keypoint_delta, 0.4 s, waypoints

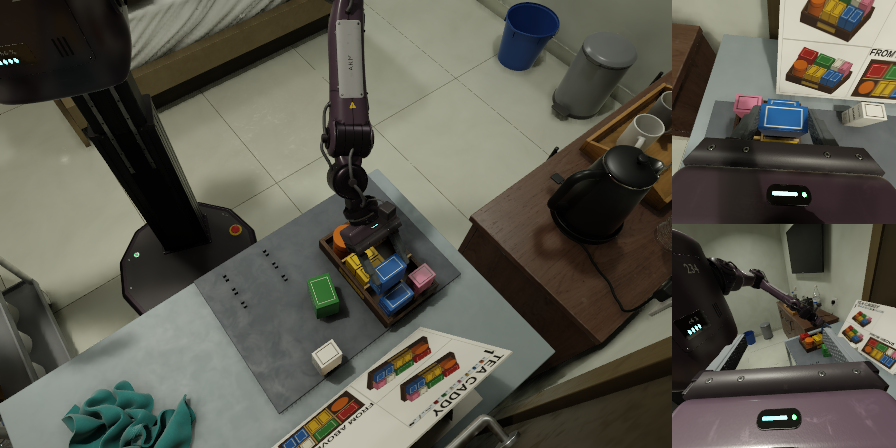R -507 538 394, 93 7 37, 36 11 -92, 110. L 128 861 383, 44 69 -57, -79 0 -61, 66. Base. Camera 1015, 2 87 49, 100 -2 0

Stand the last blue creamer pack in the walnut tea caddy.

R500500500500500501500500501 L501527499504499502497500496 B500500500
